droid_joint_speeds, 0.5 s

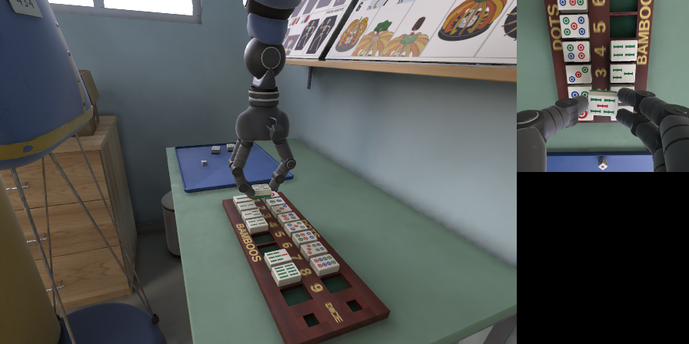R joints 106 36 -119 131 -67 -4 1, 560 -148 879, 2 1 -100, -100 0 -2, 36, tips 0 -30 177, 15 28 178, -15 29 178. Torso joints 689. Camera 406 -655 1141, 25 88 -40, 96 -26 3

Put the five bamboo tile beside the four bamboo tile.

[0.06, 0.37, -0.13, 0.10, -0.03, -0.06, -0.44, 0.86, 0.000, 0.000, 0.000, 0.000, 0.000, 0.000, 0.000, 0.000, 0.000, 0.001]
